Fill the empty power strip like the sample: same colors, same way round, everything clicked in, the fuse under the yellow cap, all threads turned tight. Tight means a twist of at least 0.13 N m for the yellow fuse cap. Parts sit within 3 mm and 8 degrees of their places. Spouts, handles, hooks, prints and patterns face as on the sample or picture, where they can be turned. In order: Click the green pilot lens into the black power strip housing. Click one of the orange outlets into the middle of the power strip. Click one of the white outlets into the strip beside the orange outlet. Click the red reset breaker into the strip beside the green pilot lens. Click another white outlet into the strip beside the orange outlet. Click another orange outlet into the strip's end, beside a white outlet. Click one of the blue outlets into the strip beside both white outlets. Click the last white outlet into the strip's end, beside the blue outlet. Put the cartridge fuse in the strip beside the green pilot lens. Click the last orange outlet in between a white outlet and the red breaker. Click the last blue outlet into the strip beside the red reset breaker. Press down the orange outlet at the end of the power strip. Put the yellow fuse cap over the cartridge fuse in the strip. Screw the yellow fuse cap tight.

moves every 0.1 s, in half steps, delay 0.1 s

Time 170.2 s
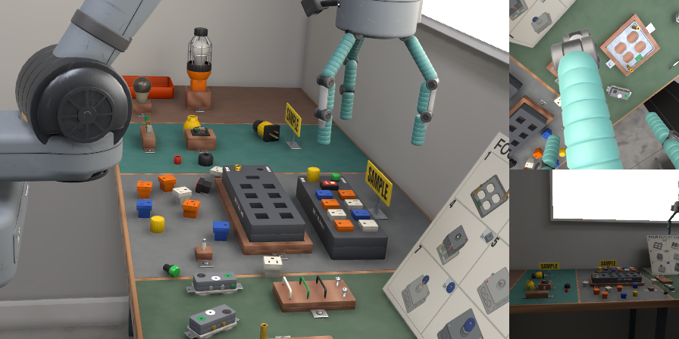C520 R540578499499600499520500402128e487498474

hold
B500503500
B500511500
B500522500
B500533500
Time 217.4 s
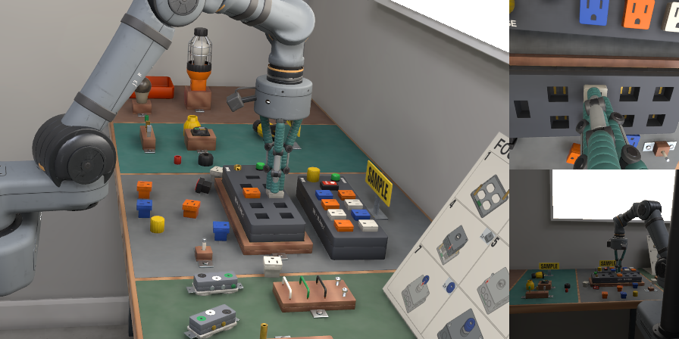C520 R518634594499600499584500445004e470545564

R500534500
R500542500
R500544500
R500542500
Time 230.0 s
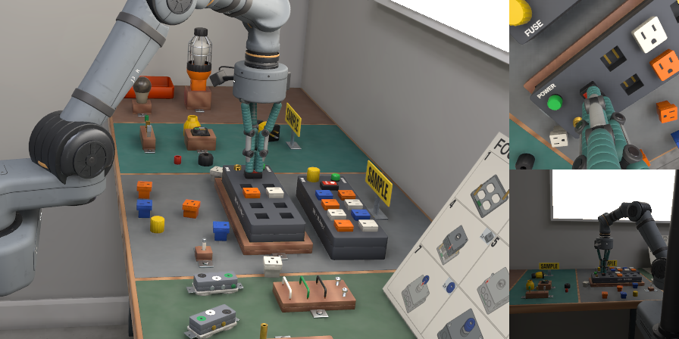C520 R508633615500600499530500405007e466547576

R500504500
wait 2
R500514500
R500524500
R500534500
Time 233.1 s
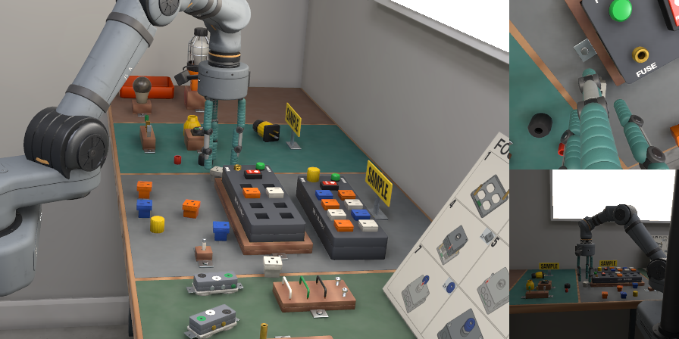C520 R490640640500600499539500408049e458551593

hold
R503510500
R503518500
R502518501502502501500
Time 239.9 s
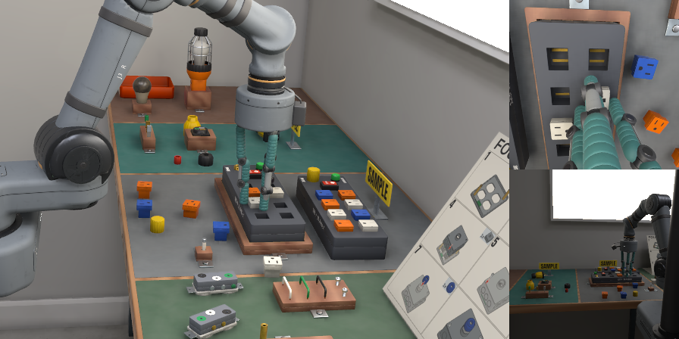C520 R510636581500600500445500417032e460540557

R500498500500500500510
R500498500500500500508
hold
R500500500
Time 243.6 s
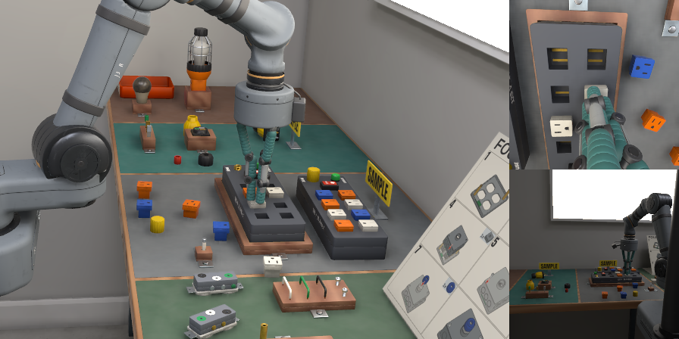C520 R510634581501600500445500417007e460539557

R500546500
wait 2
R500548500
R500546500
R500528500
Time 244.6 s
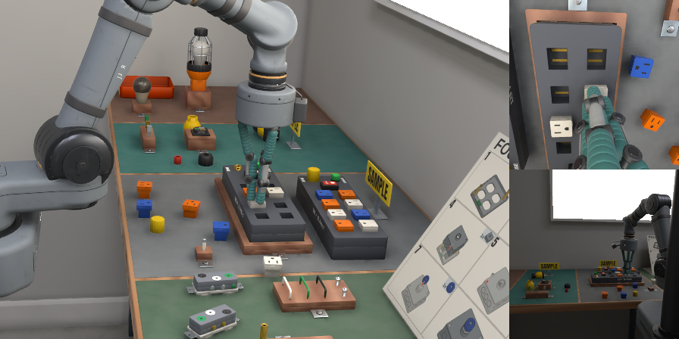C520 R510634581499600499445499417007e460540557

R488492503500498500540
R473480509500496500540
R452470518500494500540
R433474526499490502537
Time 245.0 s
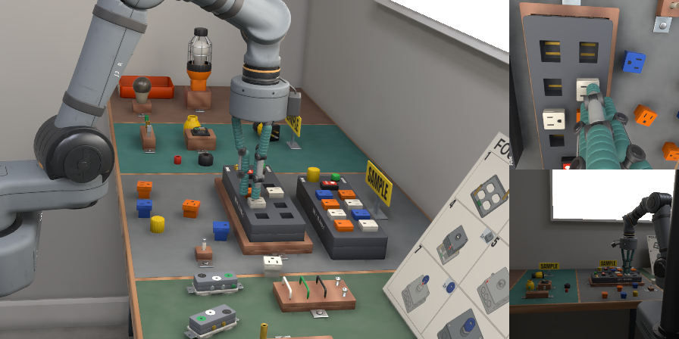C520 R506631582499600500446499416017e457538556

R420494531499488502500
R414518534500486500500
R420538531500488500500
R433548526500490503500
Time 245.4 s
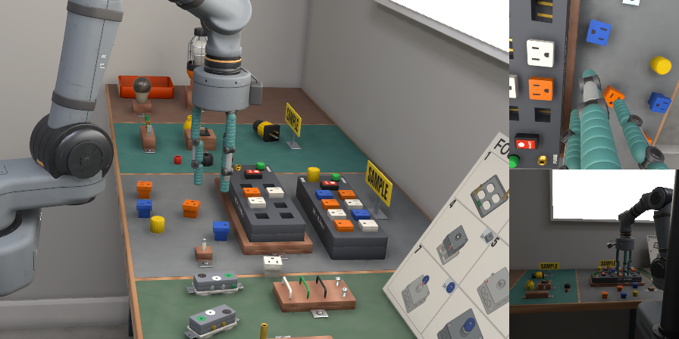C520 R489631589500600499454499411050e445535556

R458542518500494503500
R478528508
R490514503
hold
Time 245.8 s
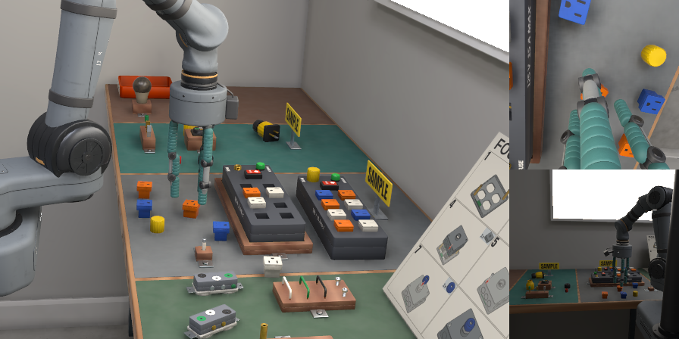C520 R480639592499600499458499409050e442535559

hold
hold
R503508500
R503516500
R502520501
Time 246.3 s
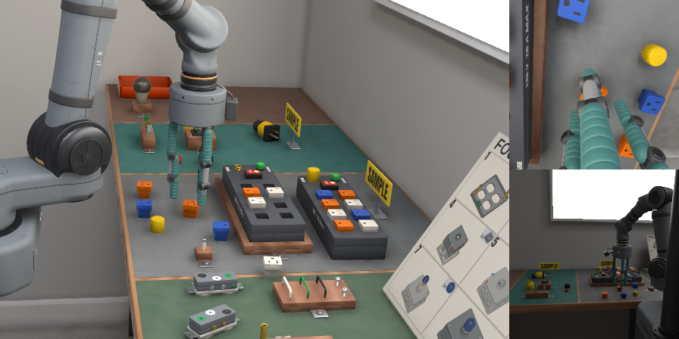C520 R480640592499600499458499409050e443535559

R500516500
R500512500
R500510500
hold
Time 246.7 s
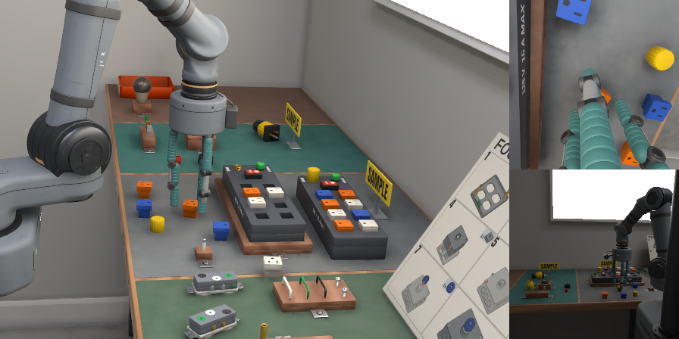C520 R481643592499600499457499409050e444536561

hold
hold
R500500500501500498471
hold
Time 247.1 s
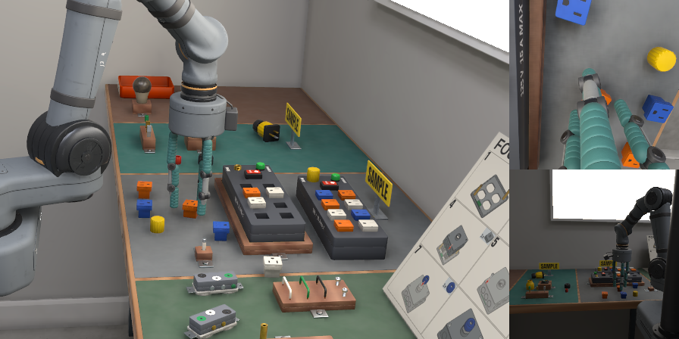C520 R480644592499600499457499409050e444536561

hold
hold
hold
hold
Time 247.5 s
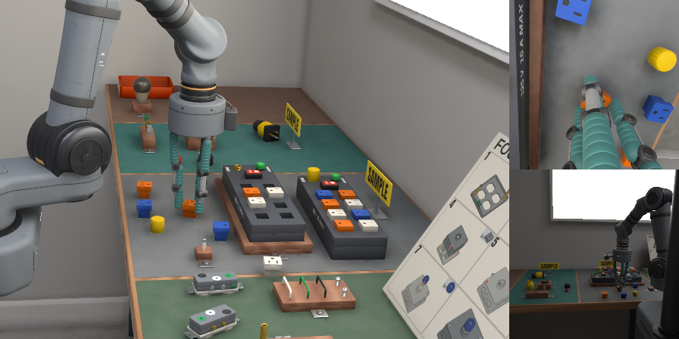C520 R480644592499600500457500410033e444536561

hold
hold
hold
hold
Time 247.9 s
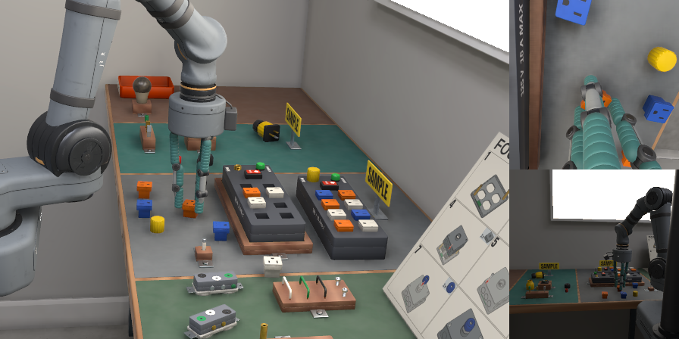C520 R480644592499600500457500410033e444536561

R503488500500494500500
R504472498500486500500
R507452495500476500500
R508436493500470500500
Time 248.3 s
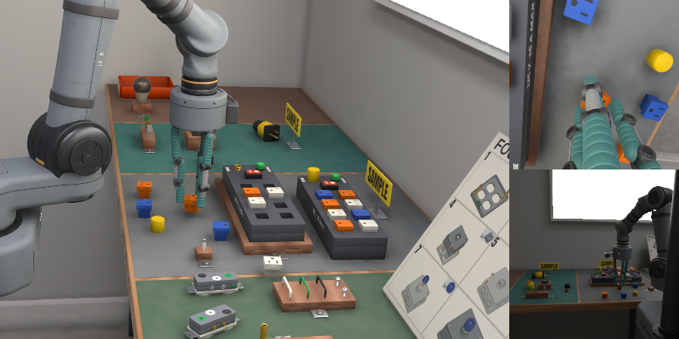C520 R481640592500600500464500407033e443535559

R509436492499464502500
R513444490499462502500
R520466488499460502500
R521486486500460500500
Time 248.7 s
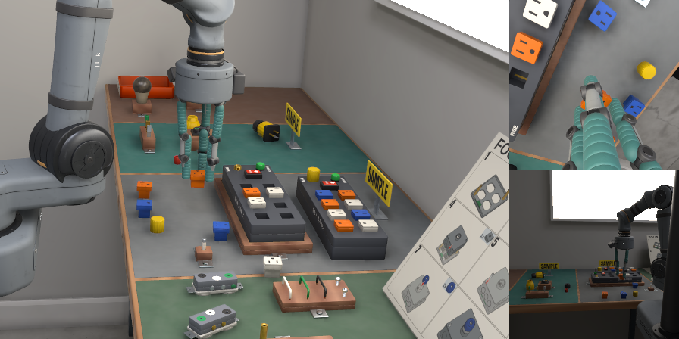C520 R484627590499600500490500400033e441535554

R525498484500462500500
R526500483500462500500
R529500479500462500500
R529500479500462500500
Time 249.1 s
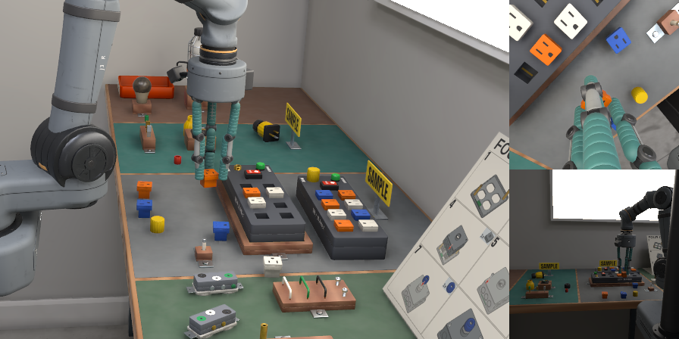C520 R489626586499600499520500402033e444535552

R529500479500462500500
R529500479500460500500
R532500479501460498500
R532500479501462498500
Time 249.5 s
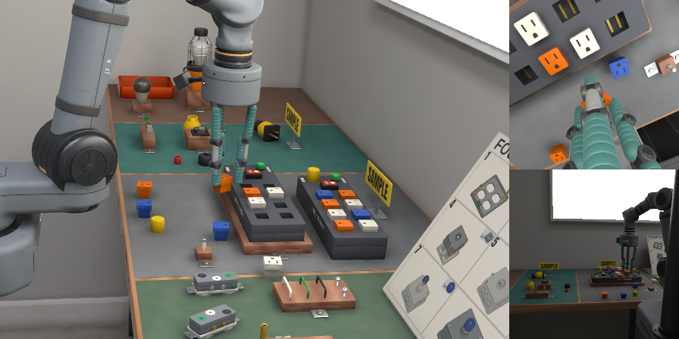C520 R496626582499600499548500412033e449536550

R530500481500462500500
R529500479500462500500
R529500479500462500500
R529500479501462498500
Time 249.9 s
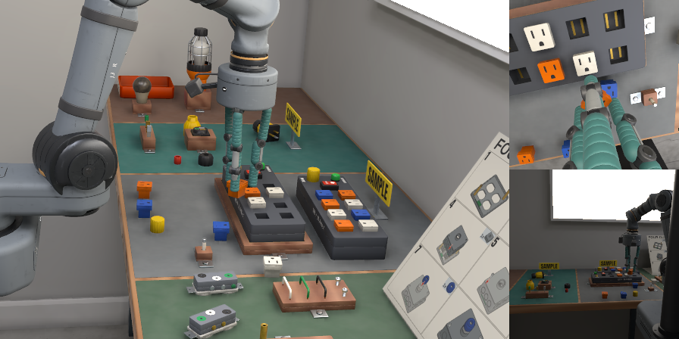C520 R502626577499600500571501430033e454536548

R529500479501460498500
R526500483500460500500
R522502485500462500500
R521502486498462499500
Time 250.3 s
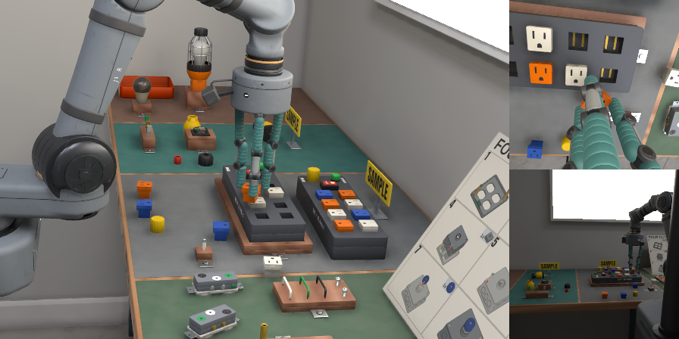C520 R508626573499600500589501454033e458538546

R517504488498462499500
R515510491500462500500
R512512491501464498500
R508512493501468498500
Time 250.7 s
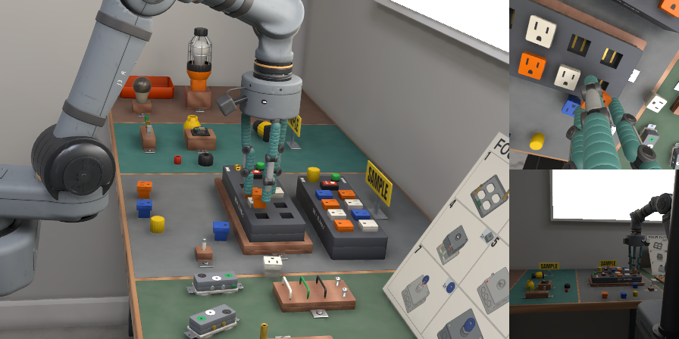C520 R512628571499600500598501481033e461539545

R505510497500480500500
R503506500500490500500
R502504501500496500500
hold
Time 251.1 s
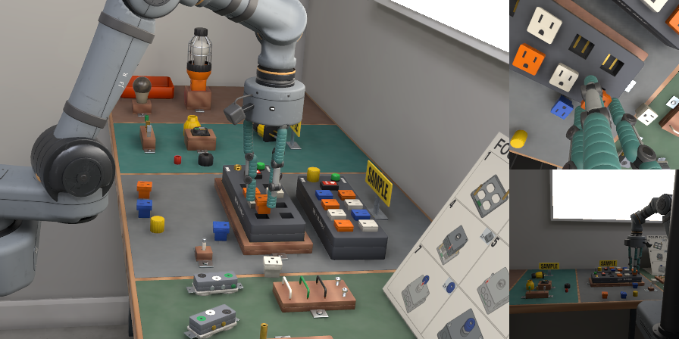C520 R513630570499600500600501495032e463539544

hold
hold
R498504499502500501500
R500508497
R500512497
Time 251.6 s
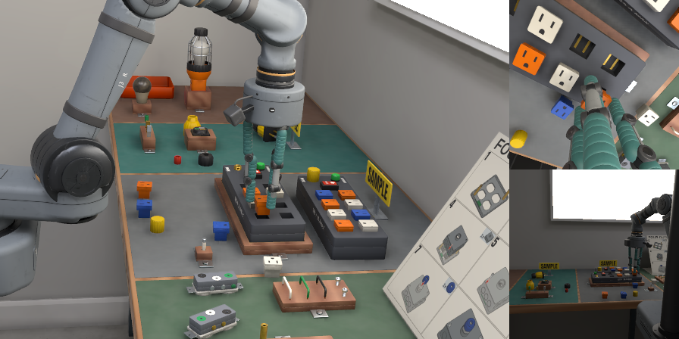C520 R513630570499600500600501495032e463539544

R500512500
R500514500
R500516500
R500516500
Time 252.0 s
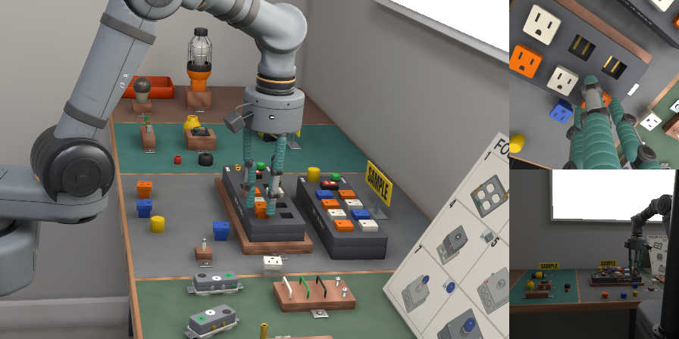C520 R513633570498600500600502495032e464540544

R500516500
hold
hold
hold
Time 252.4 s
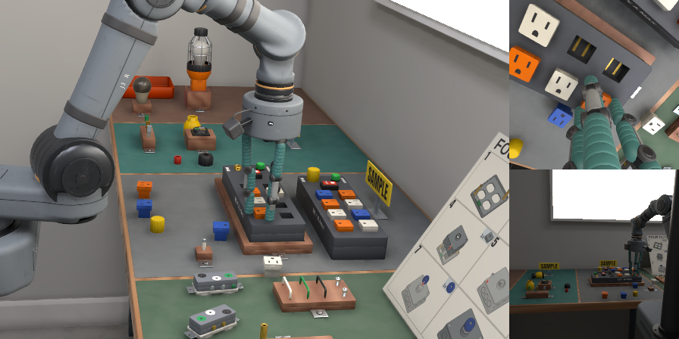C520 R513636570499600500600501495032e464540544

R500514500
R500524500
R500534500
R502542501
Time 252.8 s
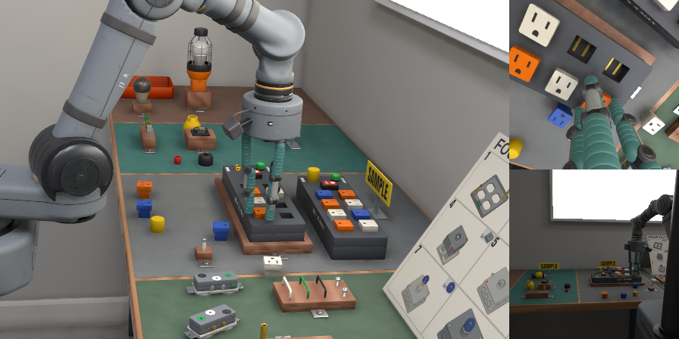C520 R513636570499600500600501495032e464540544

hold
R502540501
R502522501
R500504500
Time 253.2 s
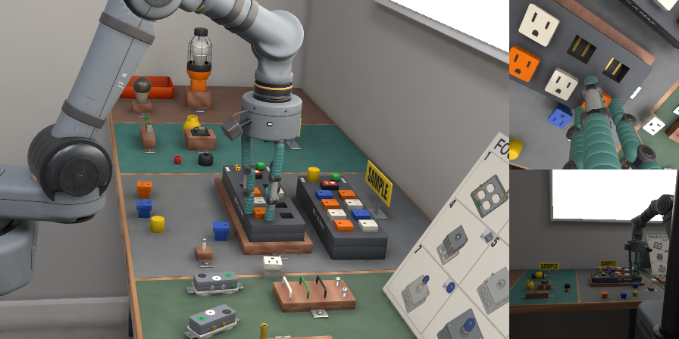C520 R512636570500600501600500495032e464540544

R500500500
R502498501
hold
hold
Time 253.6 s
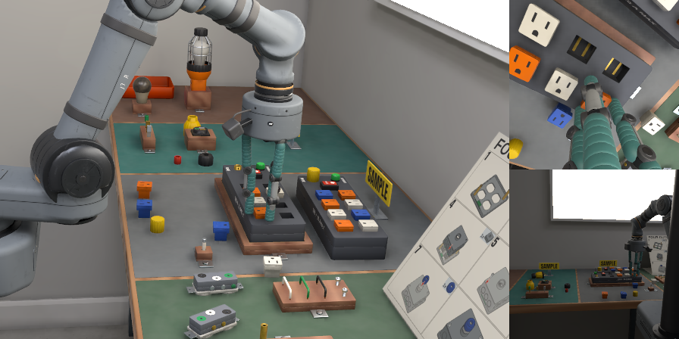C520 R513635570499600500600501494032e464540544

hold
R500500500499500502510
R500500500499500502508
hold
hold
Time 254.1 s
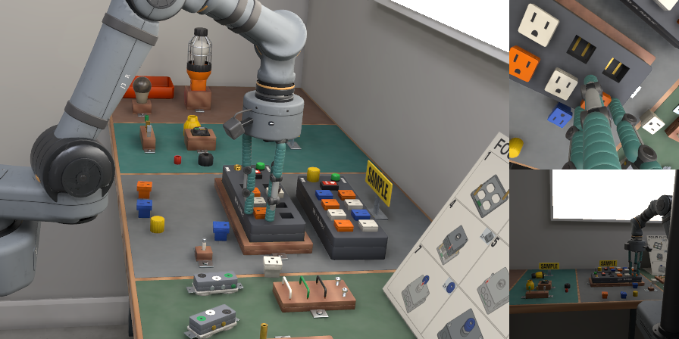C520 R513635570498600500600502494036e464540544

R500500500
hold
hold
R498488499
R498476499501500498500
